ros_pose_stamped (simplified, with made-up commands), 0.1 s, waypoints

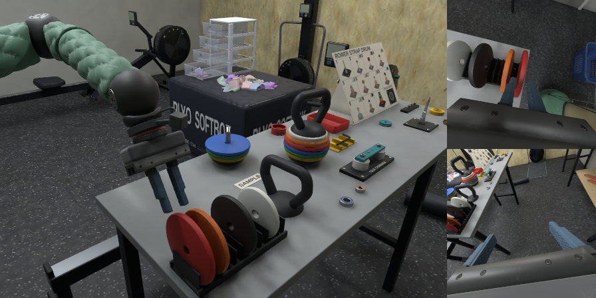R 468 -738 214, 81 20 -56, 23 -97 -1, 110. L 572 -209 160, -1 -53 -85, -100 1 0, 24. Camera 302 -635 525, 60 66 -45, 74 -67 1
right_pose: {position: {x: 0.4684, y: -0.7381, z: 0.2140}, orientation: {x: -0.877, y: -0.099, z: -0.467, w: 0.059}}
right_gripper: {position: 0.1100}
left_pose: {position: {x: 0.5721, y: -0.2087, z: 0.1604}, orientation: {x: 0.677, y: -0.682, z: 0.193, w: 0.198}}
left_gripper: {position: 0.0240}

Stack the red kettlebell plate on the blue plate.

right_pose: {position: {x: 0.4688, y: -0.7380, z: 0.2138}, orientation: {x: -0.877, y: -0.094, z: -0.467, w: 0.056}}
left_pose: {position: {x: 0.5728, y: -0.2309, z: 0.1210}, orientation: {x: 0.676, y: -0.682, z: 0.195, w: 0.201}}
